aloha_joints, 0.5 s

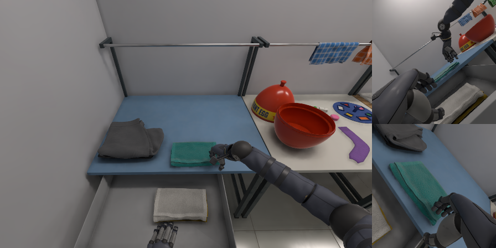R joints 38 35 -56 91 35 -57 26, 574 -145 835, -2 -1 -100, 92 38 -2, 52, tips 15 13 124, 21 80 125, 4 80 125, -13 81 122, -27 83 110. L joints -31 28 -51 114 -102 -42 103, 277 48 821, 66 -17 -73, -71 19 -68, 49, tips 15 -15 124, 21 -79 125, 4 -79 125, -13 -79 122, -28 -81 109. Torso joints 761. Base. Head 0 42. Camera 134 0 1479, 74 0 -67, 0 -100 0
[-0.545, 0.484, -0.883, 1.983, -1.776, -0.737, 1.797, 0.51, 0.015, -0.015, 0.124, 0.021, -0.079, 0.125, 0.004, -0.079, 0.125, -0.013, -0.079, 0.122, -0.028, -0.081, 0.109, 0.671, 0.608, -0.978, 1.593, 0.612, -0.987, 0.450, 0.54, 0.015, 0.013, 0.124, 0.021, 0.080, 0.125, 0.004, 0.080, 0.125, -0.013, 0.081, 0.122, -0.027, 0.083, 0.110, 0.761, 0.000, 0.000, 0.000, 0.000, 0.734]

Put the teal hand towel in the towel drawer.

[-0.387, 0.395, -0.746, 2.087, -1.043, -0.616, 1.144, 0.55, 0.015, -0.013, 0.124, 0.021, -0.081, 0.125, 0.004, -0.081, 0.125, -0.013, -0.081, 0.122, -0.028, -0.083, 0.109, 0.645, 0.600, -0.963, 1.586, 0.548, -0.937, 0.490, 0.57, 0.015, 0.012, 0.124, 0.021, 0.081, 0.125, 0.004, 0.080, 0.125, -0.013, 0.082, 0.122, -0.027, 0.084, 0.110, 0.761, 0.000, 0.000, 0.000, -0.001, 0.734]
